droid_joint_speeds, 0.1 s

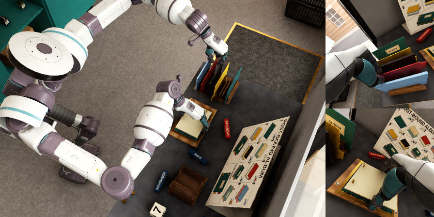R joints 126 21 -84 104 52 -98 93, 775 74 902, 3 1 -100, 97 -25 2, 111, tips 21 -10 153, 29 122 156, 6 121 155. L joints -47 115 97 101 75 -71 34, 814 379 989, 1 0 -100, -100 5 -1, 2, tips 21 -42 154, 24 -75 155, 9 -54 93. Torso joints 275. Base. Camera 845 -683 2372, -14 47 -87, 97 25 -1

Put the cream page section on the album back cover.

[0.00, 0.00, 0.00, 0.00, 0.00, 0.00, 0.00, 0.19, 0.000, 0.000, 0.000, 0.000, 0.000, 0.000, 0.000, 0.000, 0.000, 0.00, 0.00, 0.00, 0.00, 0.00, 0.00, 0.00, 0.98, 0.000, 0.000, 0.000, 0.000, 0.000, 0.000, 0.000, 0.000, 0.000, 0.000, 0.000, 0.000, 0.00]
